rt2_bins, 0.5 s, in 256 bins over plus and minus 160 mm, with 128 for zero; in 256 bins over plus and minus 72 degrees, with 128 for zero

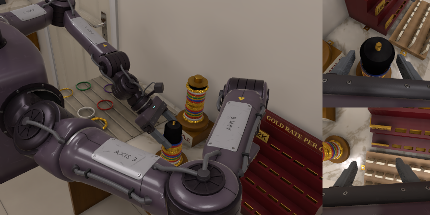R 474 -345 168, 19 20 -96, 21 -97 -16, 78. L 462 -145 131, 36 -67 -64, -88 -47 0, 84. Base. Camera -62 -659 797, 54 59 -61, 76 -65 5

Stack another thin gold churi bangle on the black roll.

0 128 128 128 128 128 128 74 120 170 126 128 128 128 60 128 128 128
